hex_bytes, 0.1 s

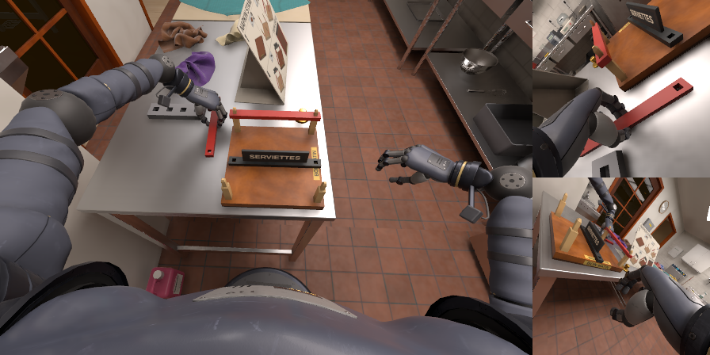R 332 503 305, -31 91 28, -68 -42 61, 34, tips 15 22 125, 24 71 126, 6 72 125, -10 40 66, -21 39 60. L -185 560 544, 0 100 0, -100 0 -1, 21, tips 15 -27 124, 24 -64 125, 6 -63 125, -10 -40 59, -21 -39 54. Base. Head 5 60. Camera 575, 0 87 50, 100 0 0

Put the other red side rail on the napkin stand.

800800800800800800A438008008008008008008008008008008008008008008008008017F3800800800EEF800800800800800800800800800800800800800800800800800800800800
